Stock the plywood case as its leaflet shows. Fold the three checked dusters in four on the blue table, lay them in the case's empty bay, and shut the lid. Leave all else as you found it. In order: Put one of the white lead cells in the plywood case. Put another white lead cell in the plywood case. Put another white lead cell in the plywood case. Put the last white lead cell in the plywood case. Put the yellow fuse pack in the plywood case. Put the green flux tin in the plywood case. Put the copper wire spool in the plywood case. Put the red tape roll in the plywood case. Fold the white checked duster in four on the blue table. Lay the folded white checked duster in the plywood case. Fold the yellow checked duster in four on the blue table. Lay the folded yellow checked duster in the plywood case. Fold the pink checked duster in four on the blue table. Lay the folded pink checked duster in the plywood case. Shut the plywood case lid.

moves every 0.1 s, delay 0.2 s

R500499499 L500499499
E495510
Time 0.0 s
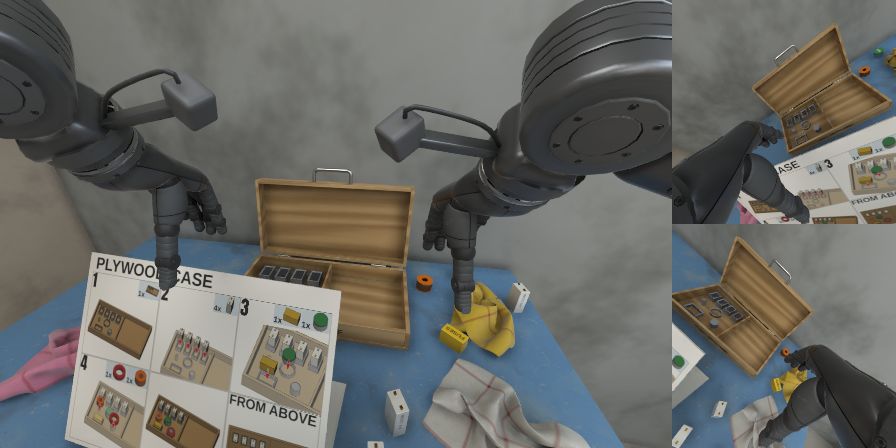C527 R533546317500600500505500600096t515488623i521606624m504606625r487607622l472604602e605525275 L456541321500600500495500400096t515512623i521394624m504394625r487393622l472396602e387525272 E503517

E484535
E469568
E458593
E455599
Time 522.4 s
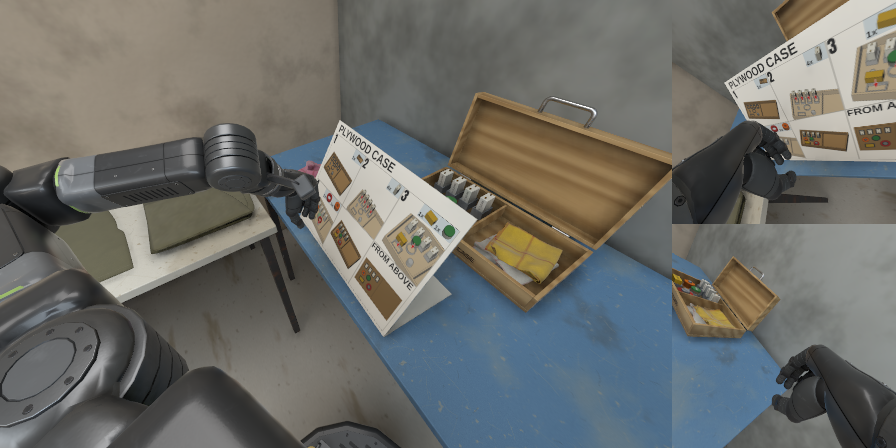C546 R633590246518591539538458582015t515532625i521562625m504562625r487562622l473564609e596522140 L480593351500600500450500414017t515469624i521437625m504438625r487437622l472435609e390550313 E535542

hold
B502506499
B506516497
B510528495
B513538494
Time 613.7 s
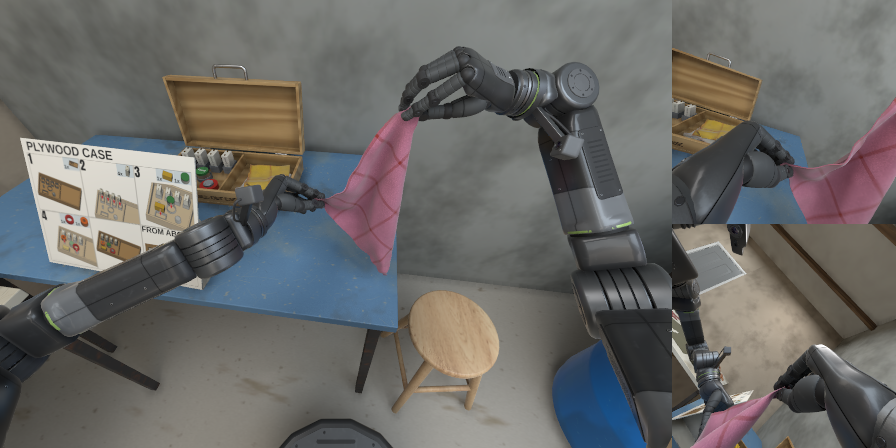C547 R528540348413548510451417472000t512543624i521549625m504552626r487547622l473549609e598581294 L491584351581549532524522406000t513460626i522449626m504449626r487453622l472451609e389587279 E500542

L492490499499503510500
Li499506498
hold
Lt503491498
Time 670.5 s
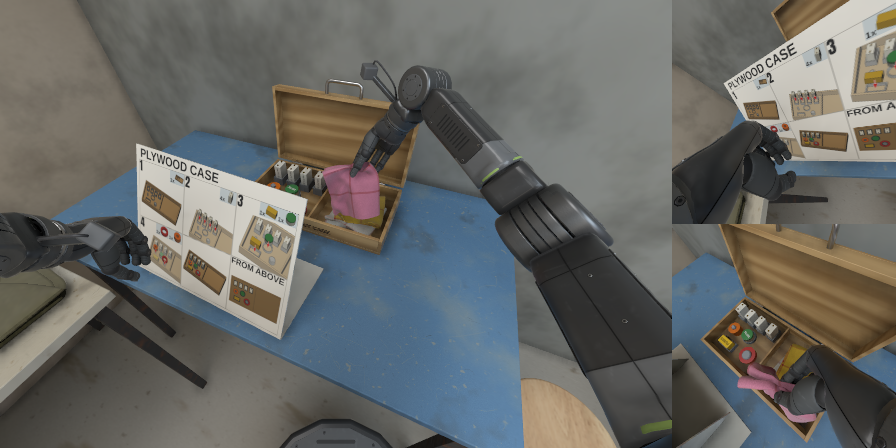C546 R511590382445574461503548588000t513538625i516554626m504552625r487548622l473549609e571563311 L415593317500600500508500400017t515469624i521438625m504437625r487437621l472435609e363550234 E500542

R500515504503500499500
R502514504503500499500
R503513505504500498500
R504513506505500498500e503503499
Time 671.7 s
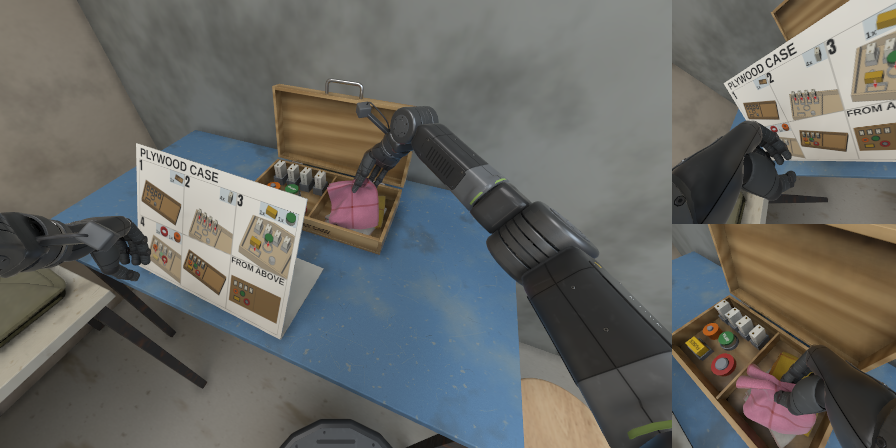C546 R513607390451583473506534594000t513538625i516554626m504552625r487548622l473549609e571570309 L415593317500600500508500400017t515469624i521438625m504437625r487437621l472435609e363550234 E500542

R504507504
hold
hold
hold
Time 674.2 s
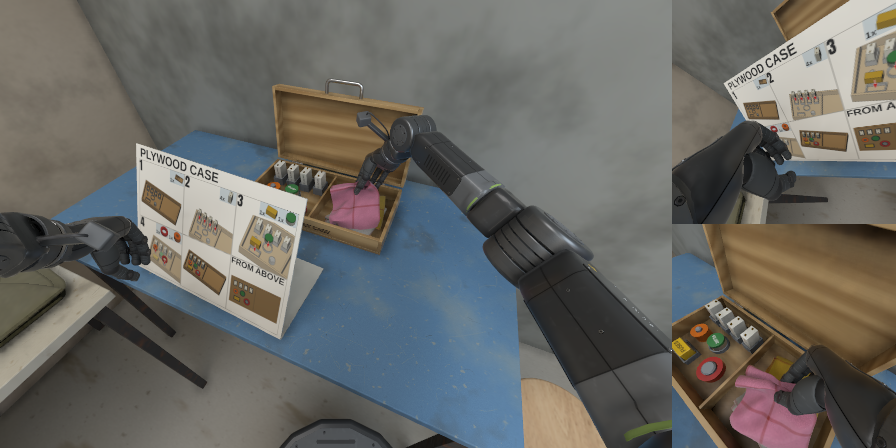C546 R515612394453586479506527596000t513538625i516554626m504552625r487548622l473549609e570571309 L415593317500600500508500400017t515469624i521438625m504437625r487437621l472435609e363550234 E500542

R505509507504500499500
R505508507504500499500
R505507506505500498500
R504507506505500498500
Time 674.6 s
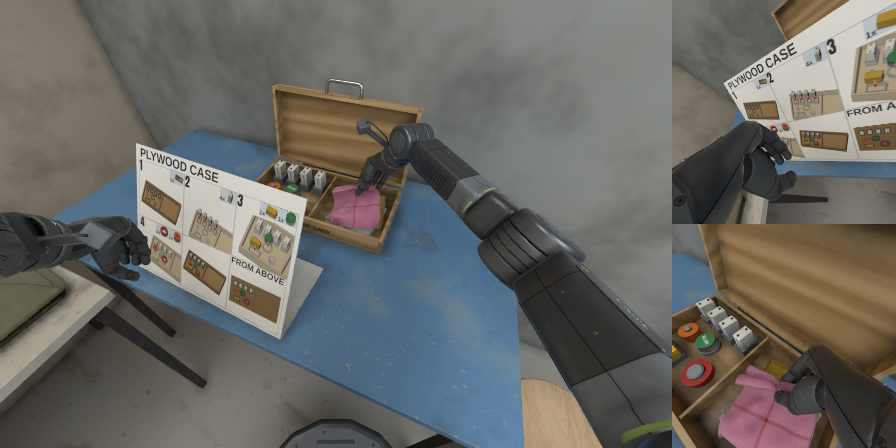C546 R517616397455588483507523597000t513538625i516554626m504552625r487548622l473549609e568572309 L415593317500600500508500400017t515469624i521438625m504437625r487437621l472435609e363550234 E500542

R504507505505500498500
R503507505505500498500
R503506505505500498500
R503506504505500498500
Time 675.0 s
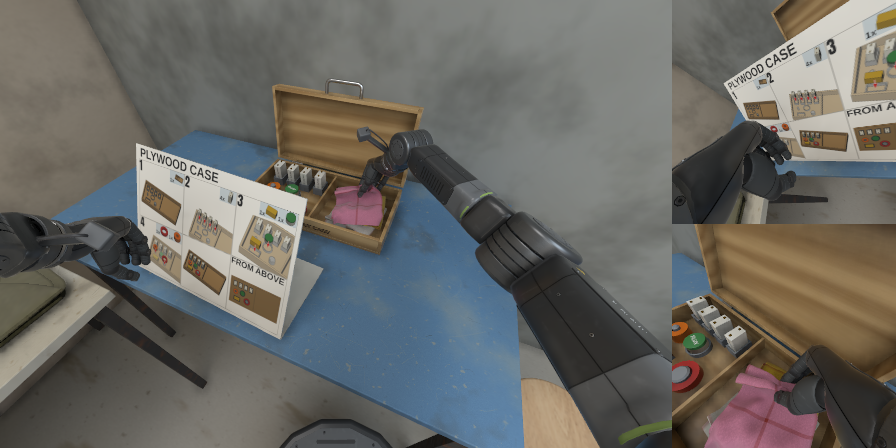C546 R518619400457590488507516598000t513538625i516554626m504552625r487548622l473549609e568574309 L415593317500600500508500400017t515469624i521438625m504437625r487437621l472435609e363550234 E500542

R503503502
R502501500
hold
hold
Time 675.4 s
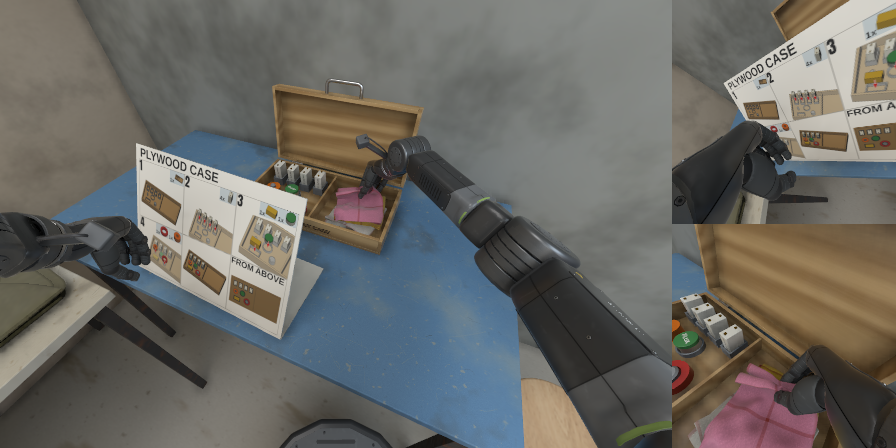C546 R519622402459591493507511599000t513538625i516554626m504552625r487548622l473549609e568575308 L415593317500600500508500400017t515469624i521438625m504437625r487437621l472435609e363550234 E500542

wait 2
R501499500502500500500t504526490i503483494l500501500
R502499501503500499500t503516494i504490496m500499498r500504500l499505500
R502499502503500499500t502501498i504502499m500506500r501506498l499511500
R502498502503500499500t501495499i502504498m500509500r500510500l499514501
Rt500494499i501509498m500509500r500507500l500509500
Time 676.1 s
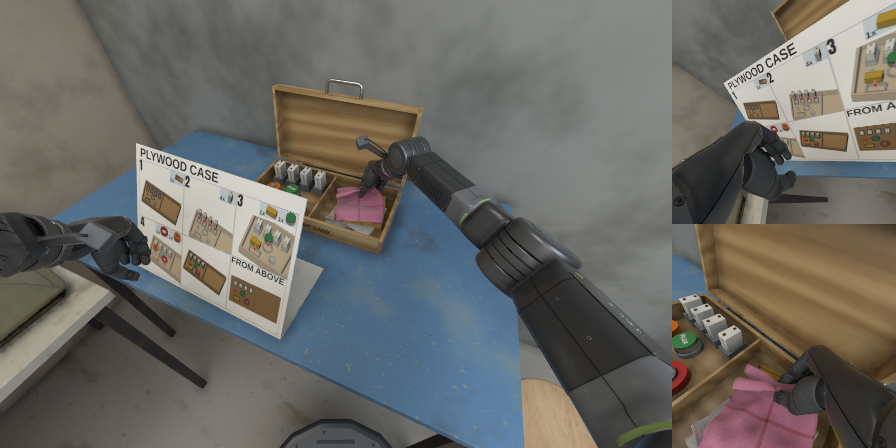C546 R519622403460592495507508599001t515537625i520553626m504553625r487550622l472552609e568576308 L415593317500600500508500400017t515469624i521438625m504437625r487437621l472435609e363550234 E500542

Rt500493500i501510499m500505500r500508501l501505499
Rt500497500i500505501r500505500
Rt500500501i500500501
Rt500501500
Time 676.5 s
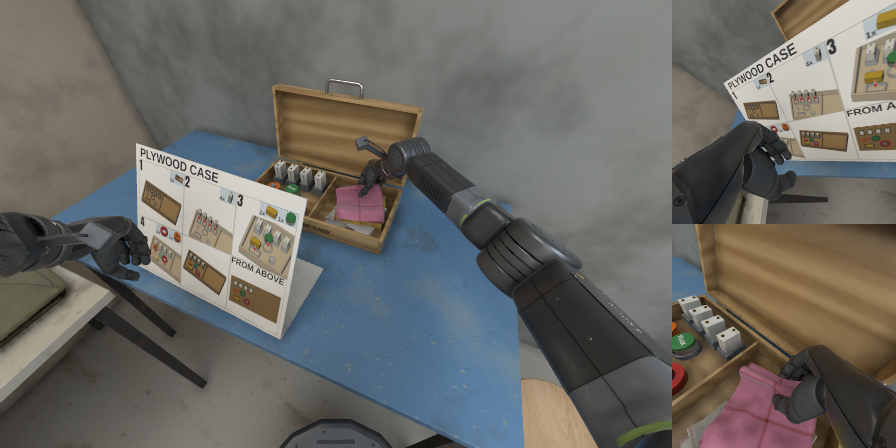C546 R519622403461592497507506600017t515531624i521563625m504562625r487561622l472563609e569576308 L415593317500600500508500400017t515469624i521438625m504437625r487437621l472435609e363550234 E500542

Rt500501500
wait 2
R502498501506501497500
R503496504511501495500
R503494505514500494500
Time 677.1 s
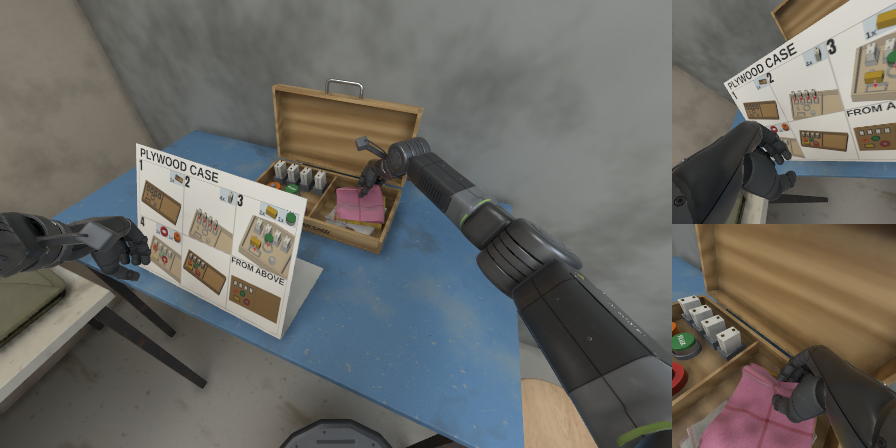C546 R519622403461592497507506600015t515532624i521562626m504562625r487563622l473564609e569576308 L415593317500600500508500400017t515469624i521438625m504437625r487437621l472435609e363550234 E500542

R503492504513499495500
R503490503511500496500
R503487502509500497500
R503483500508500497500e511496499
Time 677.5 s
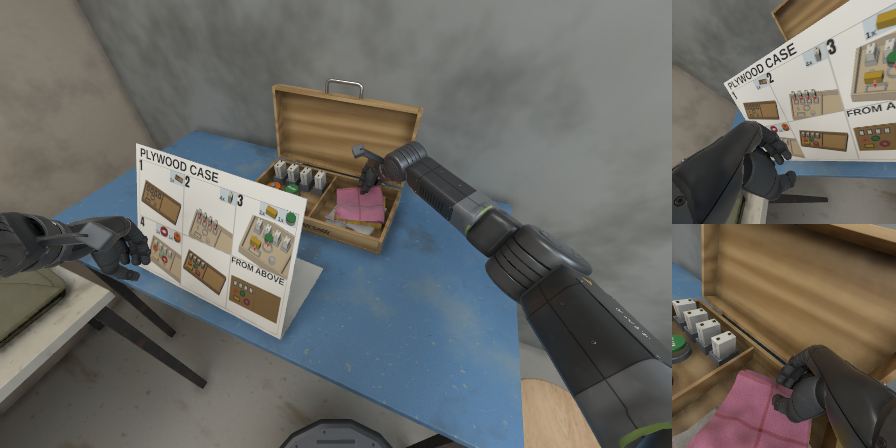C546 R521620406468594512508489599015t515532624i521562626m504562625r487563622l473564609e573578306 L415593317500600500508500400017t515469624i521438625m504437625r487437621l472435609e363550234 E500542

R503480498508500497500
R504477494506500497500
R505474491505500498500
R506470488504500499500
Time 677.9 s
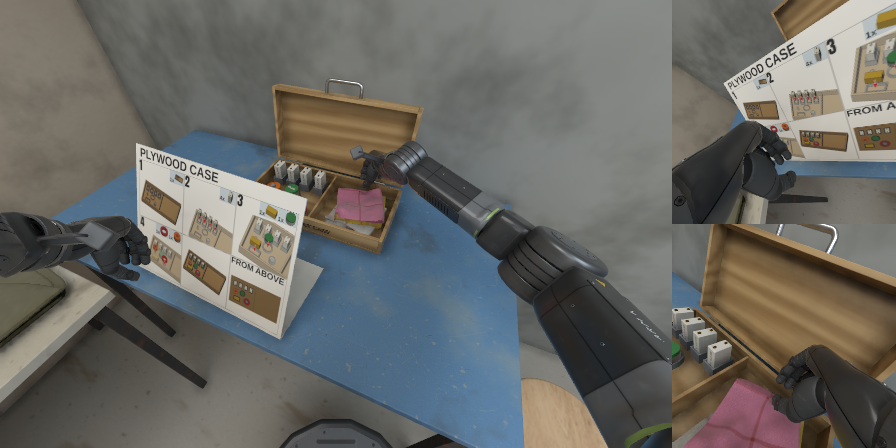C547 R522614407472593524507477597015t515532624i521562626m504562625r487563622l473564609e577577305 L415593317500600500508500400017t515469624i521438625m504437625r487437621l472435609e363550234 E500542

R506469486503500499500
R507467485502500499500
R507469485502500499500
R505479489
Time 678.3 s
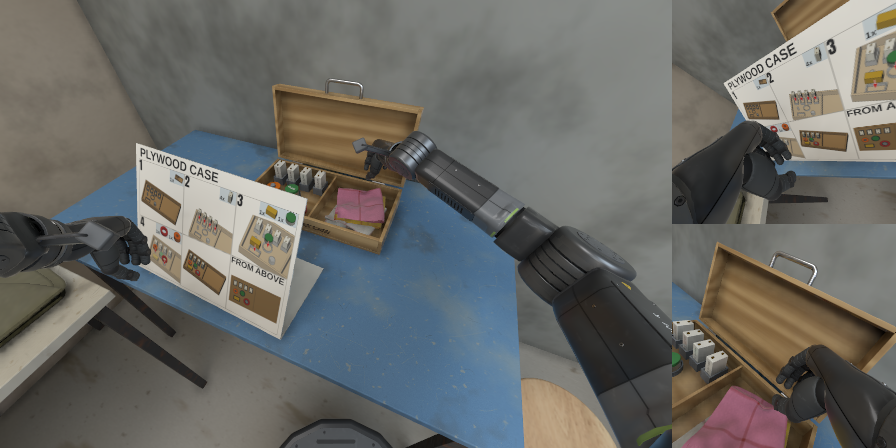C546 R524603403474592529506471596015t515532624i521562626m504562625r487563622l473564609e584576304 L415593317500600500508500400017t515469624i521438625m504437625r487437621l472435609e363550234 E500542

hold
hold
R501499500
hold
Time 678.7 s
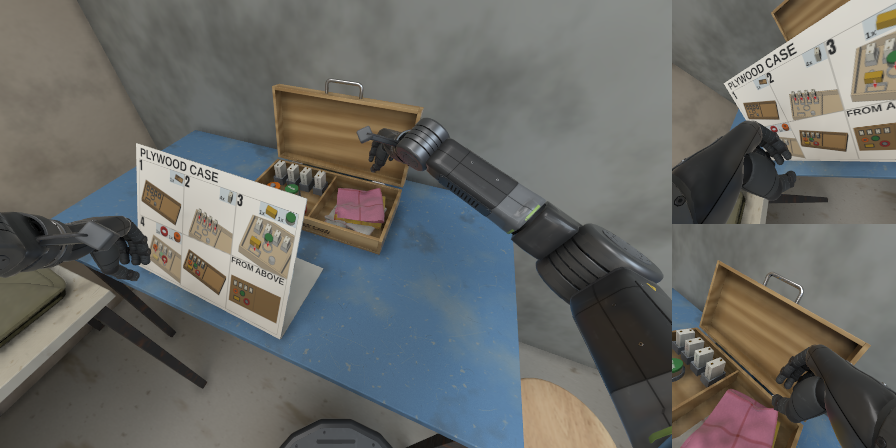C546 R525595399475592531506470595015t515532624i521562626m504562625r487563622l473564609e588574303 L415593317500600500508500400017t515469624i521438625m504437625r487437621l472435609e363550234 E500542

R506490498500502502500t500494500i500505500m500505500r500505500l500506500
R515474496499506504500t500489500i500511500m500511500r500510500l500511500e509487500
R524460496498510506500t500484500i500515500m500514500r500513500l500515501
R526456496497511507500t500486500i500514500m500513500r500511500l500510500
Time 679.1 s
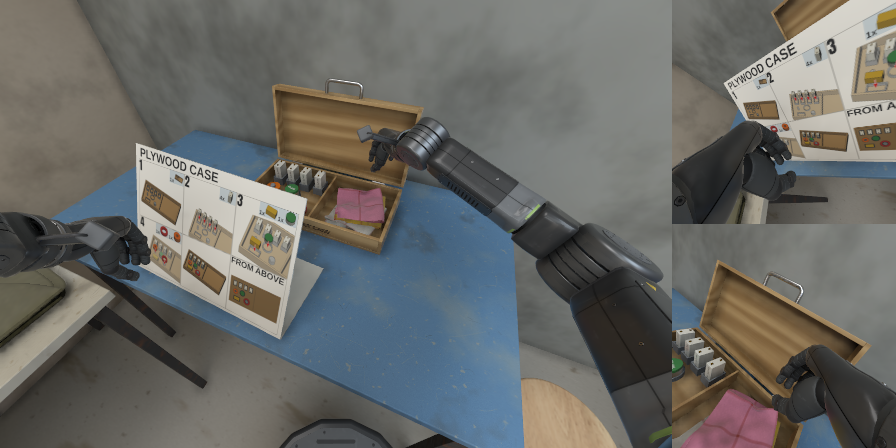C547 R526595399475592531507470595018t515530624i521563626m504564625r487564622l473566609e588573303 L415593317500600500508500400017t515469624i521438625m504437625r487437621l472435609e363550234 E500542

R525459497496511507500i500508500r500509500l500507500
R523460499497510507500l500504500
R523463503497510506500t500499500
R523466507497509506500
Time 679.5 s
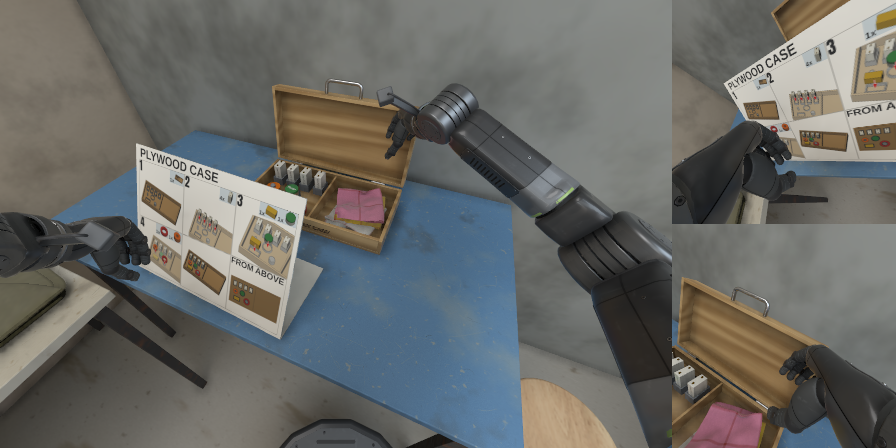C546 R534579398471590531523475594051t515514625i521580626m504580625r487579622l473581609e593567303 L415593317500600500508500400017t515469624i521438625m504437625r487437621l472435609e363550234 E500542

R521470510498508506500
R520473512498508505500
R518478514498507504500e493481505
R517482517498506504500
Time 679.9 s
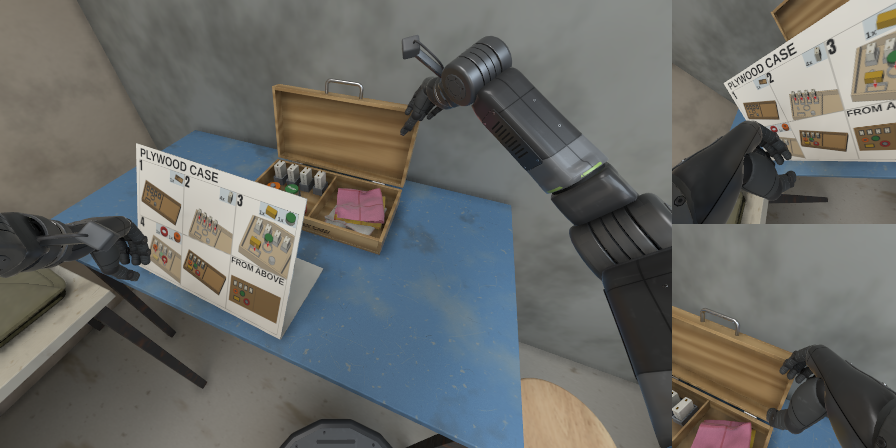C546 R543566401467589532537481591053t515513624i521580626m504581625r487581622l472583610e593560304 L415593317500600500508500400017t515469624i521438625m504437625r487437621l472435609e363550234 E500542

R516488520499505503500
R514492523500504502500
R513495525500503502500
R512498525500503502500
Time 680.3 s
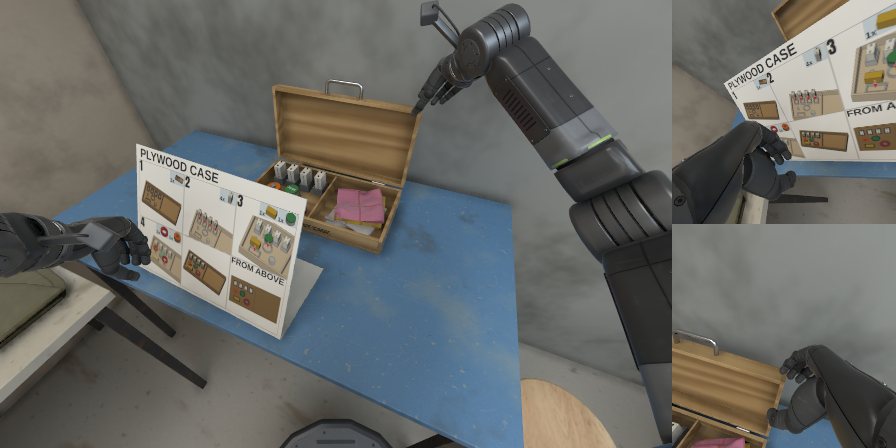C546 R549559408465588532545486588053t515513624i521581626m504581625r487581622l472583610e589554306 L415593317500600500508500400017t515469624i521438625m504437625r487437621l472435609e363550234 E500542

R510499520
R506500510
hold
hold
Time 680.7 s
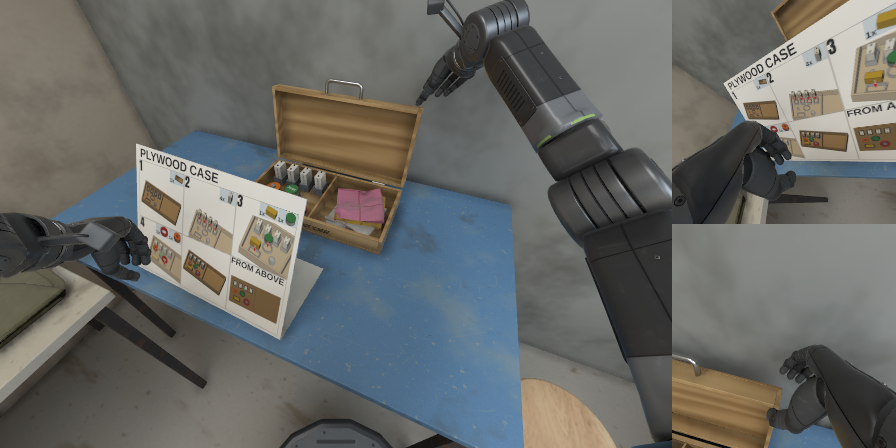C546 R554558417464587532548488587053t515513624i521581626m504581625r487581622l472583610e580549309 L415593317500600500508500400017t515469624i521438625m504437625r487437621l472435609e363550234 E500542

hold
hold
R498506501
R495513504
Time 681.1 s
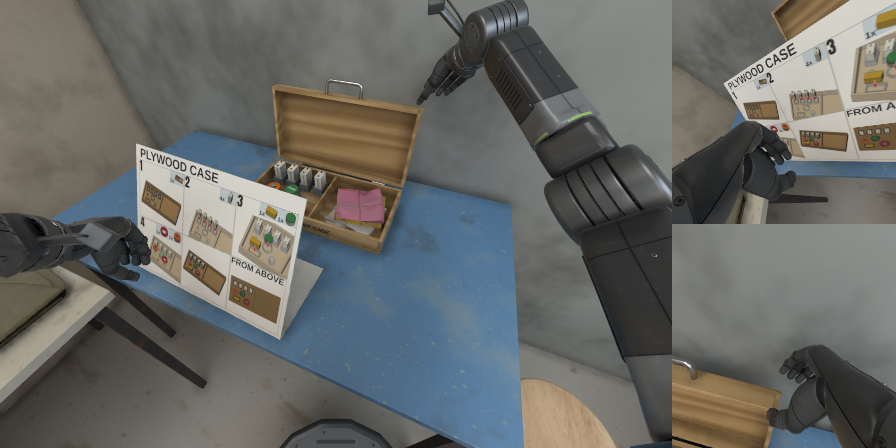C546 R554558418464587533549487586053t515513624i521581626m504581625r487581622l472583610e580548310 L415593317500600500508500400017t515469624i521438625m504437625r487437621l472435609e363550234 E500542

R494518505
R494516505
R494516504
R494515504
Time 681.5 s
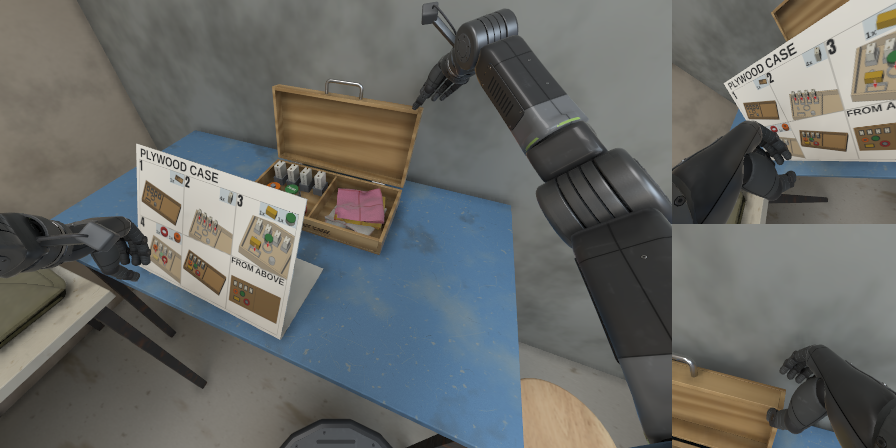C546 R553563420464587533549487586053t515513624i521581626m504581625r487581622l472583610e578550310 L415593317500600500508500400017t515469624i521438625m504437625r487437621l472435609e363550234 E500542

R496515503
R496513503
R495512502
R496510502
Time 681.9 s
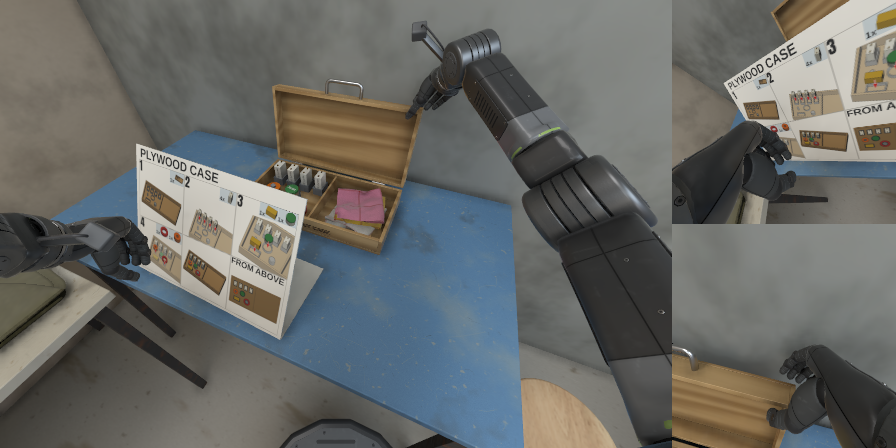C546 R550569422464587533549487586053t515513624i521581626m504581625r487581622l472583610e575553311 L415593317500600500508500400017t515469624i521438625m504437625r487437621l472435609e363550234 E500542

R498506501
hold
hold
hold
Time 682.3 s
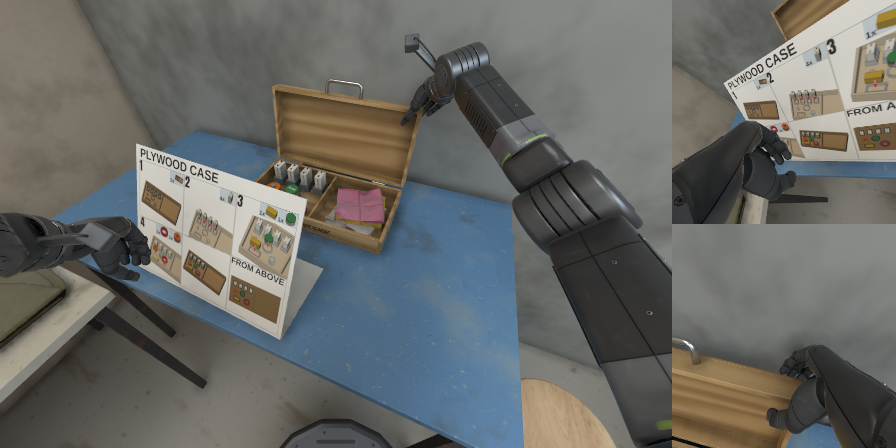C546 R548574423464587533549487586053t515513624i521581626m504581625r487581622l472583610e573554311 L415593317500600500508500400017t515469624i521438625m504437625r487437621l472435609e363550234 E500542

R499497495501500500500
R497497490503499499500
R496497487504498499500
R496498487504498499500
R496497487504498500500e518508494
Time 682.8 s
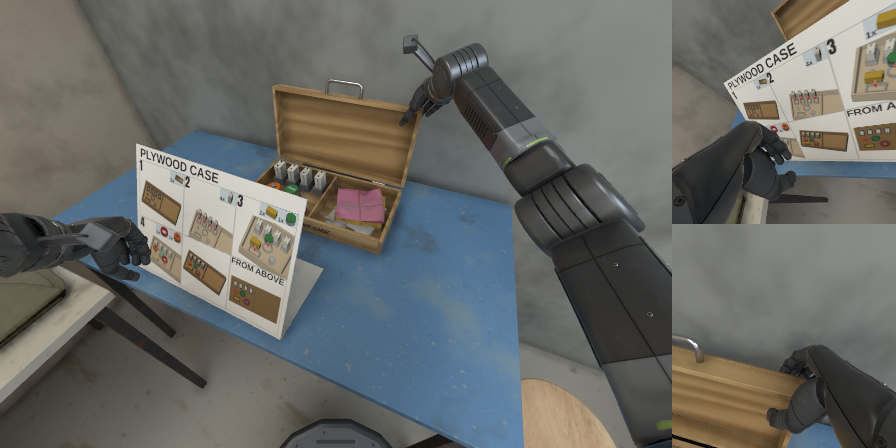C546 R547573422465587535548485586053t515513624i521581626m504581625r487581622l472583610e576556310 L415593317500600500508500400017t515469624i521438625m504437625r487437621l472435609e363550234 E500542

R495498486503498500500
R495498485504498499500
R494498484504498499500
R494499483505498499500i499498500
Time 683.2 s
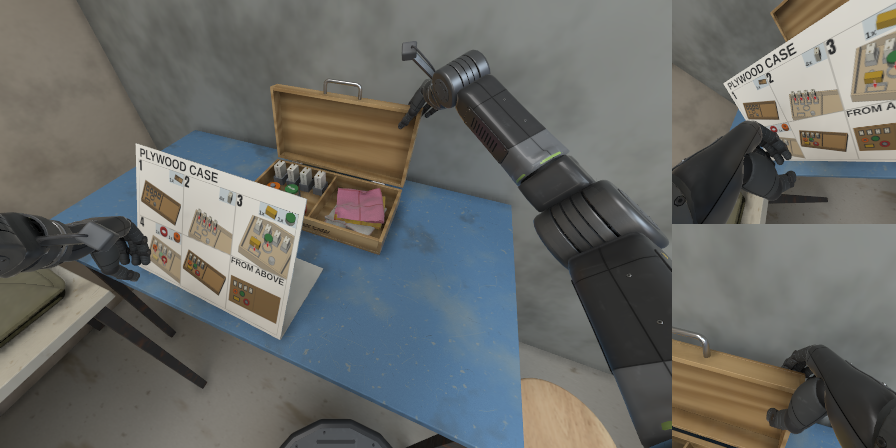C547 R545572417465585538546480587054t515513624i521582626m504581625r487581622l472583610e583560308 L415593317500600500508500400017t515469624i521438625m504437625r487437621l472435609e363550234 E500542

R493499482506497499500
R492500481506497499500
R492500481506497499500i500498499
R492501480506497498500
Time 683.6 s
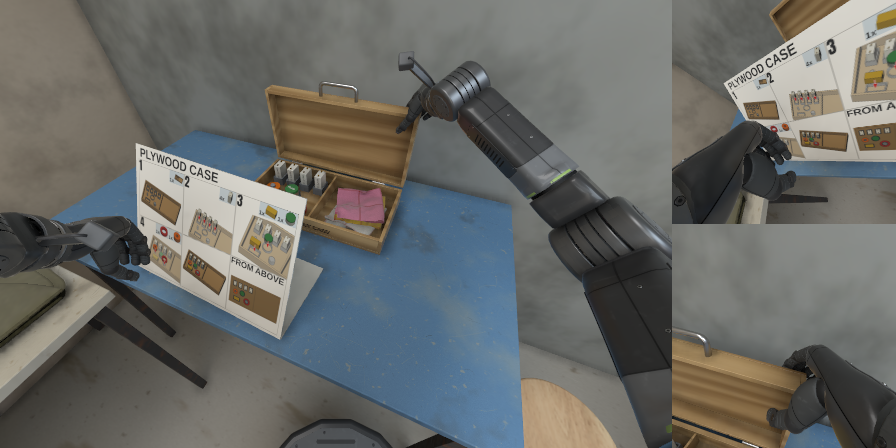C547 R543572411465583543543473586054t515513624i521582626m504581625r487581622l472583610e589564305 L415593317500600500508500400017t515469624i521438625m504437625r487437621l472435609e363550234 E500542

R492502480506497498500
R492503479507496498500
R491504478507496498500e514509489
R492505477507496497500
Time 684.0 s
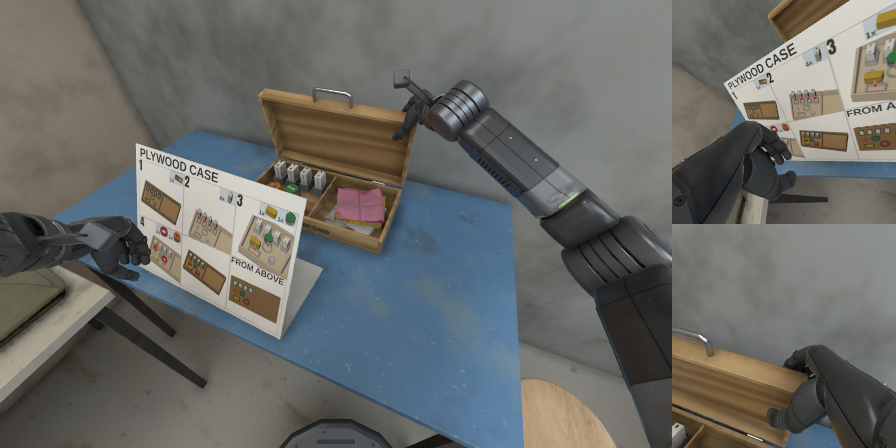C546 R539573404466580549539465585053t515513624i521581625m504581625r487581622l472583610e594569301 L415593317500600500508500400017t515469624i521438625m504437625r487437621l472435609e363550234 E500542

R491506477507496497500i501499501
R491508477507496497500
R491507479507496498500
R495504486i500501500
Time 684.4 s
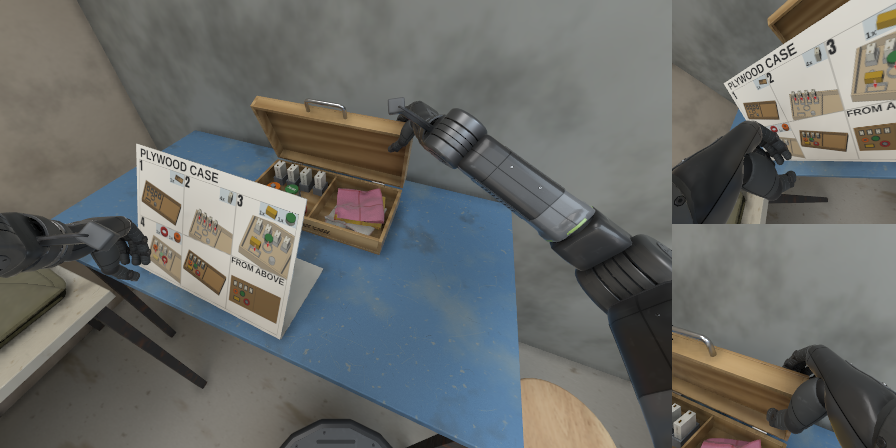C546 R535575395466576555533455583053t515513624i521580625m504581625r487581622l472583610e599574297 L415593317500600500508500400017t515469624i521438625m504437625r487437621l472435609e363550234 E500542

R498501494502499500500
hold
hold
hold
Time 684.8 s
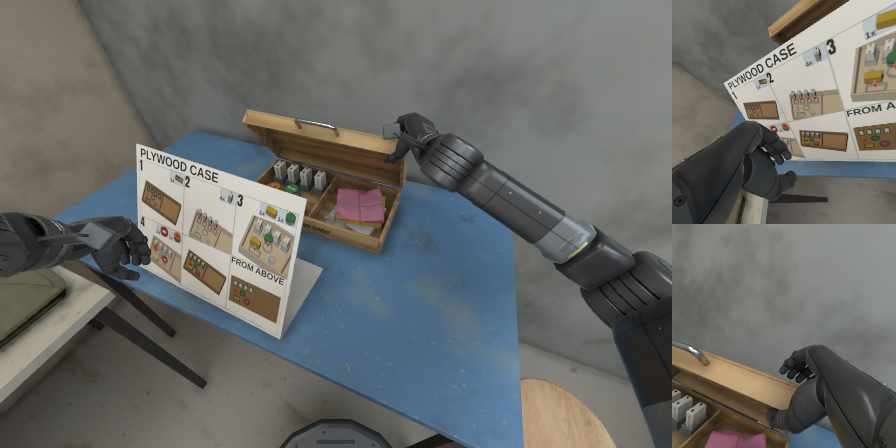C546 R533577390466573559529449581054t515512624i521581626m504581625r487581622l472583610e602577294 L415593317500600500508500400017t515469624i521438625m504437625r487437621l472435609e363550235 E500542

Rt500502500
hold
R502499500
Rt501502500
Rt501503500
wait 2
R497505492502498498500
R493511484505496496500
R491516479507495495500t500501500
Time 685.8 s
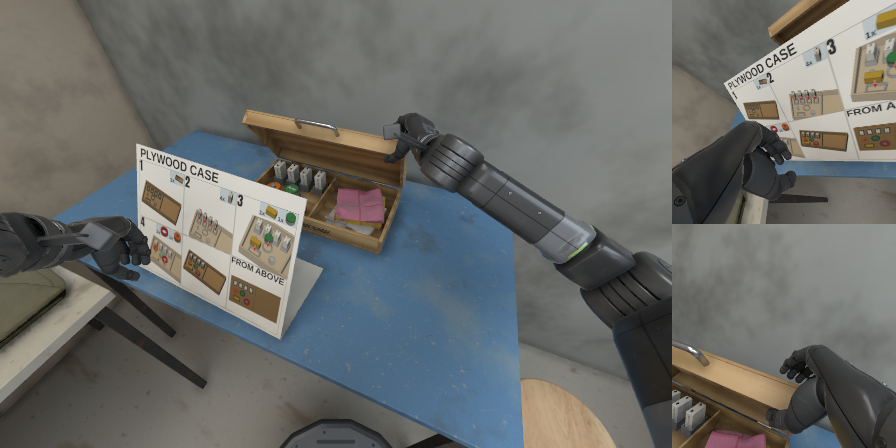C546 R533577390466573559529449581054t515512624i521581626m504581625r487581622l472583610e602577294 L415593317500600500508500400017t515469624i521438625m504437625r487437621l472435609e363550234 E500542

R491516478507496496500t499499500e507513488
R491517479507496496500
R491517481507495495500
R492519482507495495500
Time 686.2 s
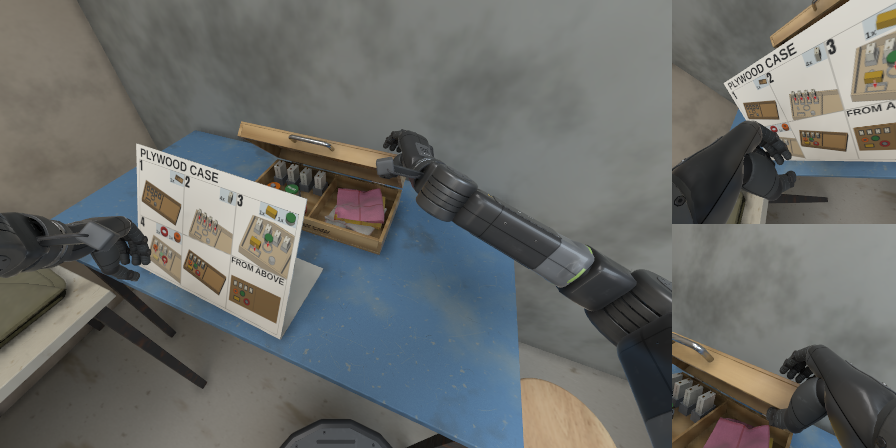C546 R529583382467570563521440577053t515513625i521581626m504581625r487581622l472583610e604582290 L415593317500600500508500400017t515469624i521438625m504437625r487437621l472435609e363550234 E500542

R492520483507495495500
R493520484506495495500
R494520485506495495500
R494520487506495495500
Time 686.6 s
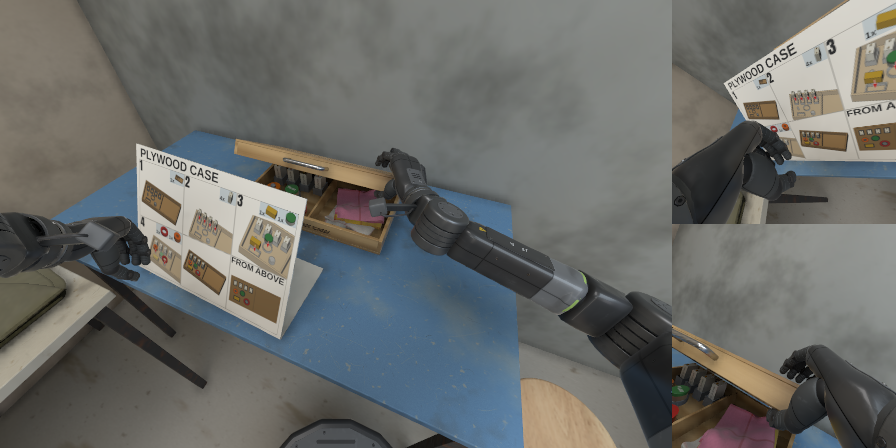C546 R525591376467566568511431572054t515512624i521581626m504581625r487581622l472583610e605588285 L415593317500600500508500400017t515469624i521438625m504437625r487437621l472435609e363550234 E500542

R495520489506496495500e501511490
R496519490506497495500t500502500e500510491
R497519491506497495500e499511491
R496518492506497495500e498512491
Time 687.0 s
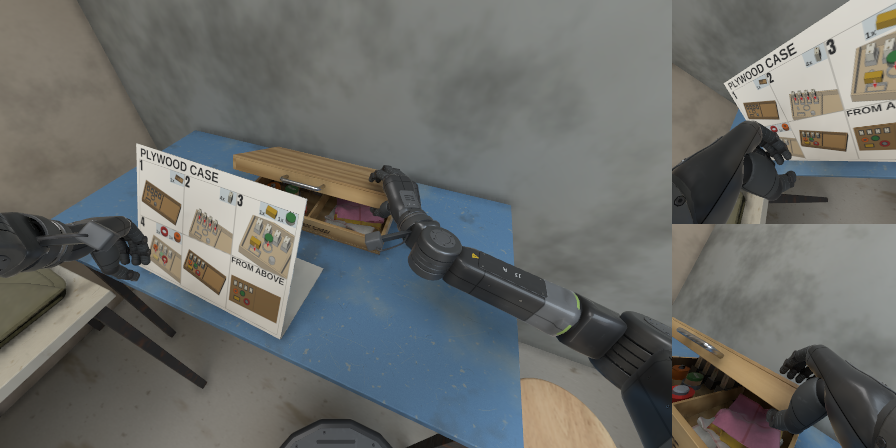C546 R523599371468562571502425566054t515512624i521581626m504581625r487581622l472583610e606594280 L415593317500600500508500400017t515469624i521438625m504437625r487437621l472435609e363550235 E500542

R497517493505498495500e498510492
R497515494504498496500
R498513495504499497500t500503500
R499511497503499497500
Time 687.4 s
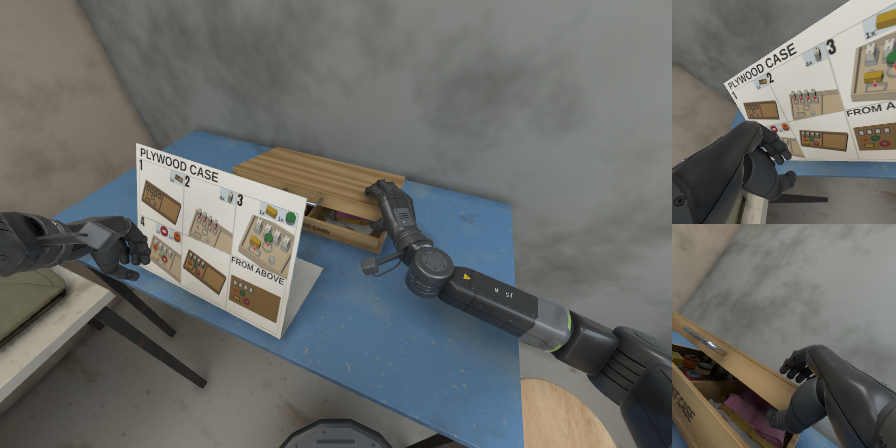C546 R521606368470559575494421560054t515512624i521581626m504581625r487581622l472583610e605598277 L415593317500600500508500400017t515469624i521438625m504437625r487437621l472435609e363550234 E500542

R499510497503500497500t500503499
R499509498503500497500
R500509498502500497500
R501504499t500502500
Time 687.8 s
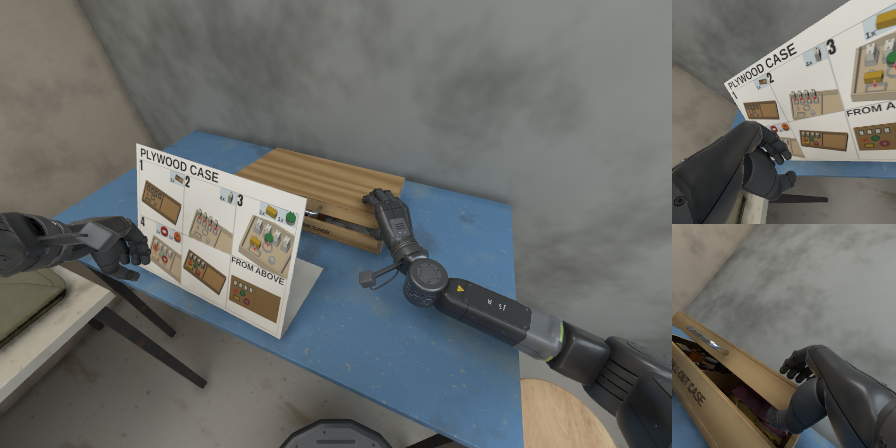C546 R520611367472557577490418557053t515513624i521581626m504581625r487581622l472583610e604601274 L415593317500600500508500400017t515469624i521438625m504437625r487437621l472435609e363550235 E500542

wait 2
R501499500t499502501
hold
R501499499
R501500497
R501501495
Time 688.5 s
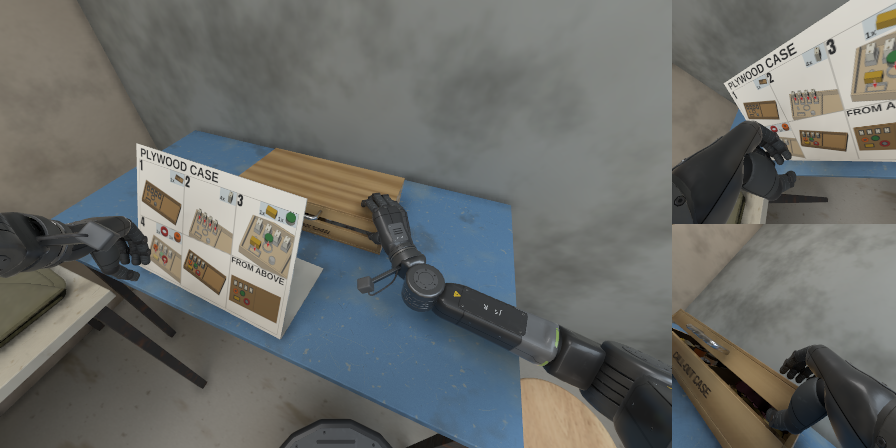C546 R520613366473556578489418556054t515512625i521581626m504581625r487581622l472583610e603603273 L415593317500600500508500400017t515469624i521438625m504437625r487437621l472435609e363550235 E500542

R501501494t499503500
R501501494
R501501495
R501501495
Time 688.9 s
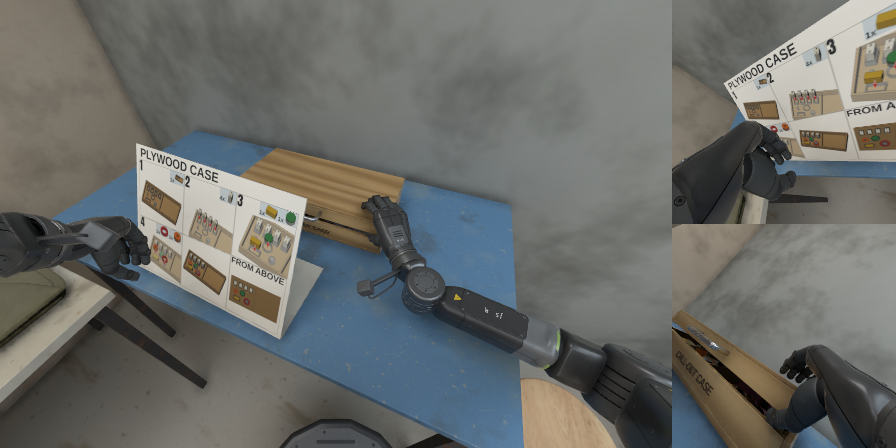C546 R520613365473556578489418555053t515513625i521581626m504581625r487581622l472583610e604603272 L415593317500600500508500400017t515469624i521438625m504437625r487437621l472435609e363550234 E500542

R501501496t500501499
R501501496
R501501497
R501501497t500499500
